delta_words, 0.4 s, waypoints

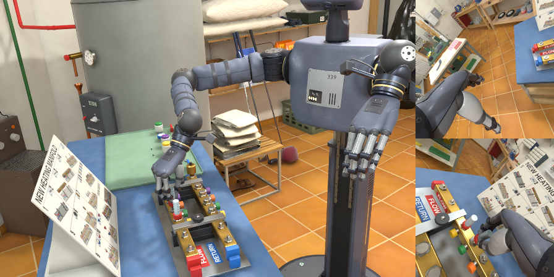R -147 573 991, -3 100 -4, -69 -5 -72, 8, tips 15 34 125, 24 57 126, 6 58 125, -10 43 56, -22 42 50. L 291 375 738, 0 100 0, 70 0 71, 96, tips 15 12 123, 21 -106 124, 4 -106 125, -13 -107 122, -28 -104 102. Base. Camera 682, -3 38 93, 100 8 0

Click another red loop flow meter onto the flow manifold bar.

R right 2 down 9 away 1 tipnear 2 tipright 2 close 8t502513496i498492497m500494497r500500500l500500500 L away 1 B500500500
